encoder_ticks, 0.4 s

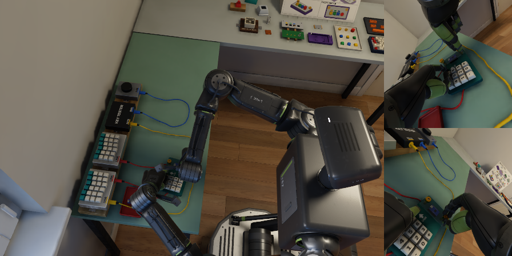R joints 103 17 -118 105 91 -103 169, 415 -146 49, -1 -4 -100, 7 -100 4, 6, tips 15 37 123, 24 58 125, 6 58 124, -10 43 56, -22 42 51. L joints 55 6 -46 68 74 -78 -51, 509 -64 12, -1 -10 -99, 6 99 -10, 0, tips 33 -78 94, 29 -111 121, 6 -40 64, -10 -38 59, -22 -38 55. Torso joints 395. Base. Camera 379 390 1140, 3 -55 -84, -99 -12 4
3222,2243,710,3238,3080,874,3973,6,15,37,123,24,58,125,6,58,124,-10,43,56,-22,42,51,2670,2112,1519,2824,2893,1158,1467,0,33,-78,94,29,-111,121,6,-40,64,-10,-38,59,-22,-38,55,395,0,0,2048

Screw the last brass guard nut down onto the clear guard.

3221,2244,709,3235,3079,876,3967,15,15,32,124,24,63,125,6,63,125,-10,43,55,-22,42,51,2671,2106,1495,2816,2865,1154,1477,0,33,-79,94,27,-95,126,6,-40,64,-10,-38,59,-22,-38,54,395,0,0,2048
